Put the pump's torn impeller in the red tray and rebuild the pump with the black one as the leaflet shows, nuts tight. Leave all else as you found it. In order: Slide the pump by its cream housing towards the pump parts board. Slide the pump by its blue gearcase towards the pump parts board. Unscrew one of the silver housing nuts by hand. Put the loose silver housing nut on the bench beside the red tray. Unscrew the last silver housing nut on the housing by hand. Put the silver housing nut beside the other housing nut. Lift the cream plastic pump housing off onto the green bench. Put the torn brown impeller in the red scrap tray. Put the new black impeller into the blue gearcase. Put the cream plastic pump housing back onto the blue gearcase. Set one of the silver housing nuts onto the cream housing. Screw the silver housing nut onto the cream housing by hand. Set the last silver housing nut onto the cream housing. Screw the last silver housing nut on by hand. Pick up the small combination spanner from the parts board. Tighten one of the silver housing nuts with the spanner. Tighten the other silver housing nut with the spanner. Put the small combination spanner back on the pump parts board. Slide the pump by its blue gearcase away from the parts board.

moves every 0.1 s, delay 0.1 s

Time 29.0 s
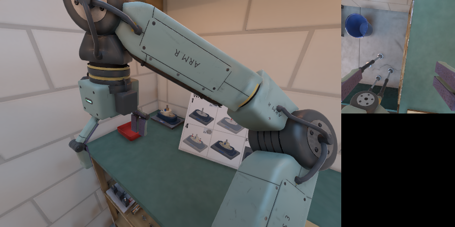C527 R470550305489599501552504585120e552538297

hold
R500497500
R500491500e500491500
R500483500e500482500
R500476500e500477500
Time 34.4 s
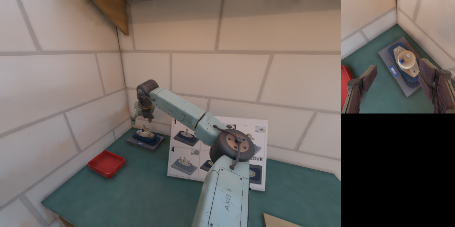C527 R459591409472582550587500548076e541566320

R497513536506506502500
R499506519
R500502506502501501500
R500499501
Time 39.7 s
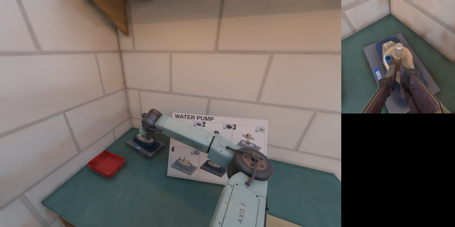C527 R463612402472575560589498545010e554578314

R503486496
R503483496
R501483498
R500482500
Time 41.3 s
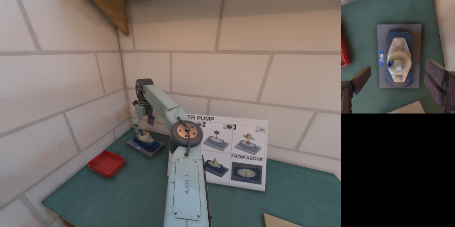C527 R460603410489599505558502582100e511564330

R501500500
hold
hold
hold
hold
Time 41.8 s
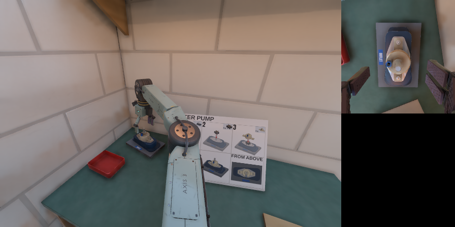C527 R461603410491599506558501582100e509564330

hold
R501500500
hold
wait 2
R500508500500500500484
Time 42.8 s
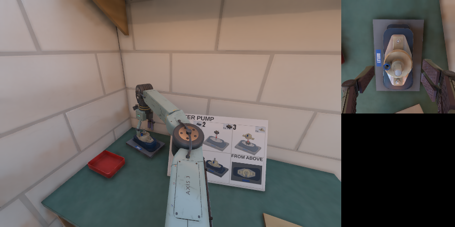C527 R461611410491599506558501582083e512567330

R500532500
R500524500
R500517500
R500509500
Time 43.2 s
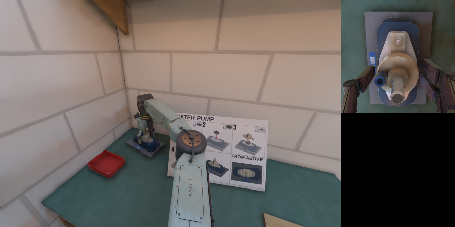C527 R461623410491599506558501582084e515573331

hold
hold
R500500500500500499460
R500500500500500499460
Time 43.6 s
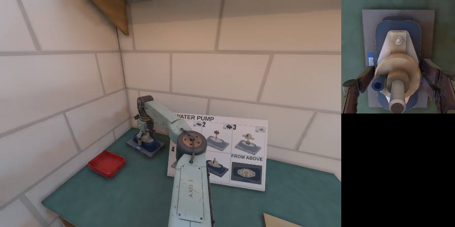C527 R461624410491599506558500582083e515575331

R500500500500500500460
R500500500500500500460
R500500500500500500460
R500500500500500500490
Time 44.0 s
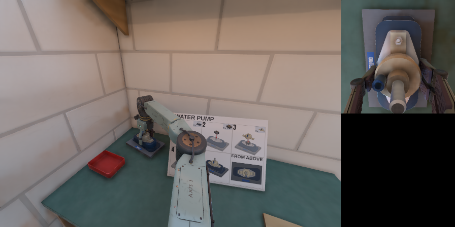C527 R461624410491599506558500582070e515575331

R500500500500500500490
R500500500500500500490
hold
hold
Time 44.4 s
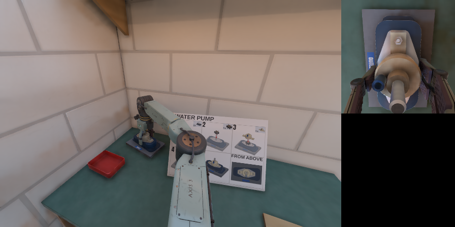C527 R461624410491599506558500582070e515575331

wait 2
R501499498
R501499495501499500500
R502498493500498500500
R502498490500497499500
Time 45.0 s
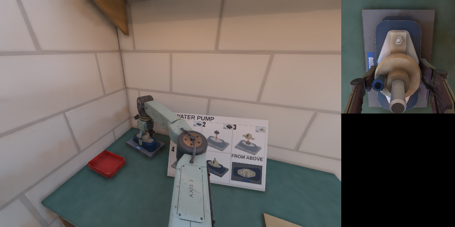C527 R461624409491599506558500582070e516574330

R503498486499496499500
R503498482499495499500
R504498478498493499500
R504498479498493499500
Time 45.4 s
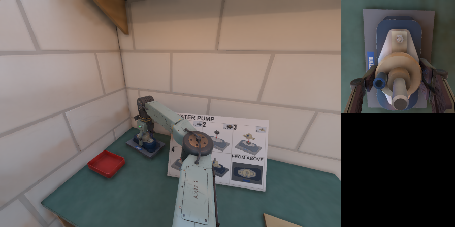C527 R462624407490599508555499583070e521574329

R504498482498494499500
R504498482498494499500
R504498481498493499500
R504498481498493498500
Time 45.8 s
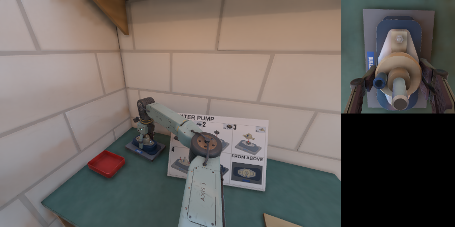C527 R463624401490599507550499587070e528574327

R504498481498493498500
R504498481498493498500
R504498481498493498500
R503498481498493498500
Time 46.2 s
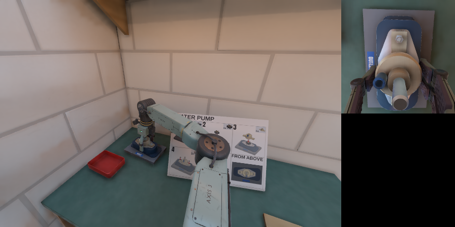C527 R464624395489599507544499590070e533574326

R503498481498493499500
R503498481498493499500
R503498486
R502498491
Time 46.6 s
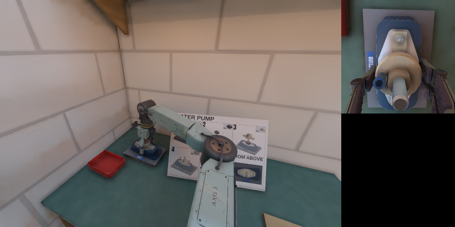C527 R465624391489599506539499592070e536574324

hold
hold
R500499497498499498500
R500500499498500498514
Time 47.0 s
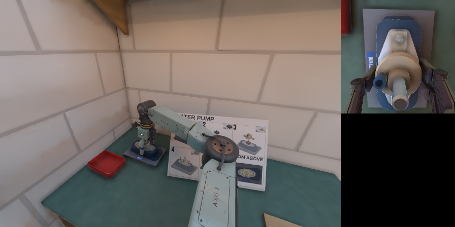C527 R465624391489599506538499592070e536574324

R500500500498500499500
hold
hold
R500498500
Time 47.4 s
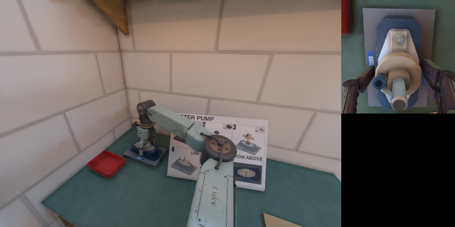C527 R465624391490599504538500592084e535574325

R500488500
R500476500
R500469500
R500467500
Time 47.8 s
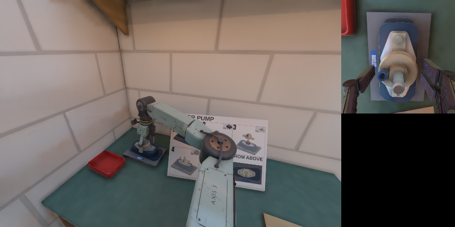C527 R465616391490599504538500592084e534570325

R500469500
R499468500
R500469500
R500472500500499500492
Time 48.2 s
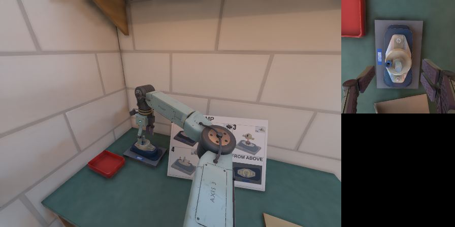C527 R465603391490599504538500593084e531564324

R498481500499493499500
R495492500499486498500
R491499500499476496500
R489500499500468495500
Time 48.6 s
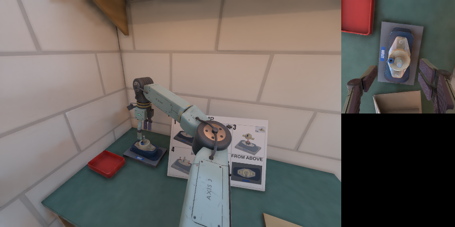C527 R463598391491600502525500597076e528561325

R488501499500465494500
R490502500501467495500
R492503500501475496500
R495504500500484498500
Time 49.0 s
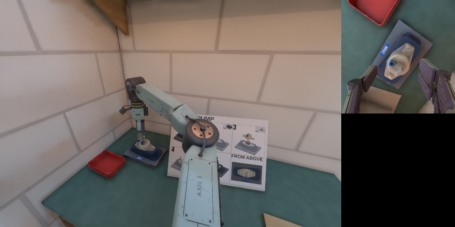C527 R459598390498600500478500597076e520561327

R497503500500492499500
hold
hold
hold
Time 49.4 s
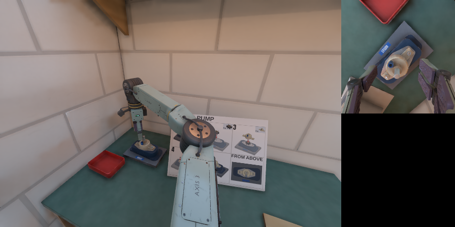C527 R458599390500600500468500595076e518562328

R504507501
R507514502
R508517502
R506517502
R504518501
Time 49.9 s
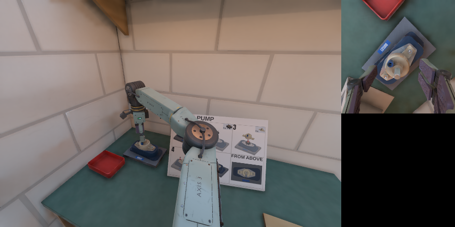C527 R460604391500600500468500595076e521564327

R502521501
R500521500
R500520500
R500516500e503513502
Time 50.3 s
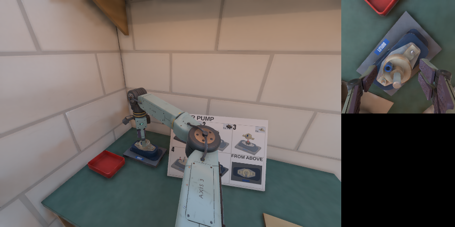C527 R461612391500600500468500595076e523568328

R500512500e503511501
R501507498e503504500
R500502495
R490499493
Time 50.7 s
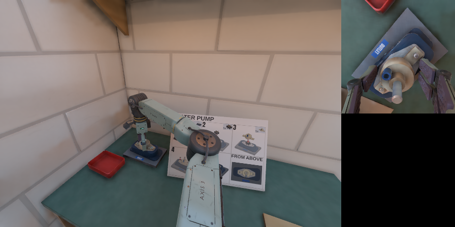C527 R461617391500600500468500595076e525571328

R479499491
R469500489
R463500487
R477500493
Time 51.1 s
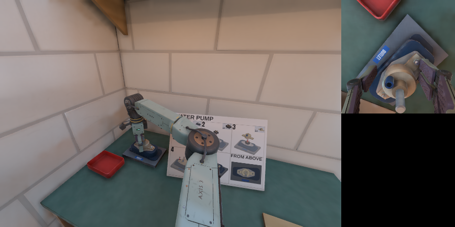C527 R455617388500600501469499595077e522571329

R494499501
R521499510
R540500515
R535500509
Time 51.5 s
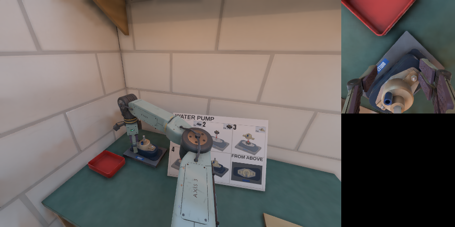C527 R453617388500600500468500595076e520571329

R513500499
R490500493
R478500492
R470500490
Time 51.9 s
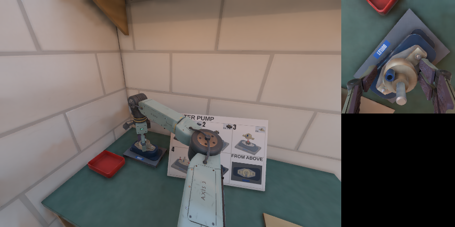C527 R459617390500600501469499595077e523571328

R470500489
R480500495
R493500501
R520500510
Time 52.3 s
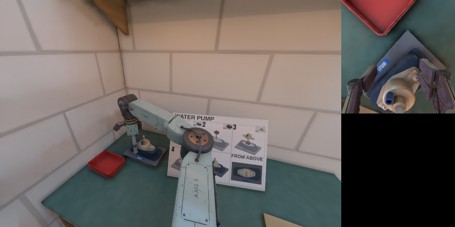C527 R450617387500600500468500595076e519570330

R540500514
R535500509
R513499500
R490500493
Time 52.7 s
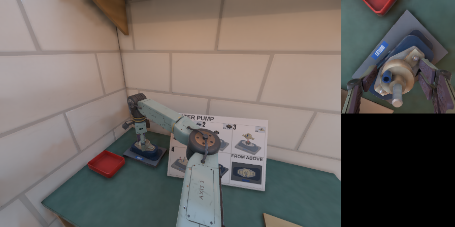C527 R461617391500600500468500595076e524571328

R478500491
R471500489
R471500489
R480499495
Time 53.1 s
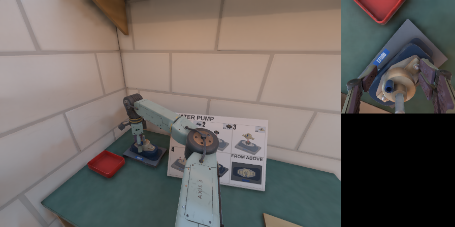C527 R455617388500600500468500595076e522570329

R495500501
R520500510
R540500515
R534500509
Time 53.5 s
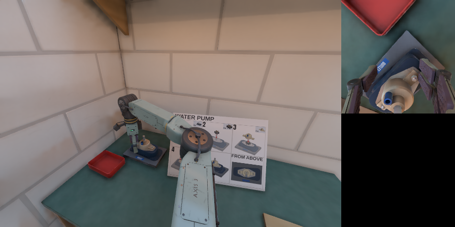C527 R455617390500600500468500595076e523570329

R512500499
R490500493
R478500492
R471500489
